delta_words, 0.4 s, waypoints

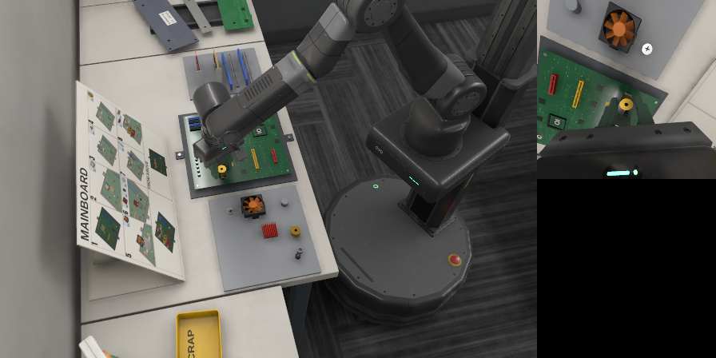R -101 990 728, 0 100 0, -74 0 -67, 30. Base. Camera 1882, 1 82 58, 100 -1 0

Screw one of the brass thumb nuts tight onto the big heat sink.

R down 1 near 1 ccw 37 B500500500
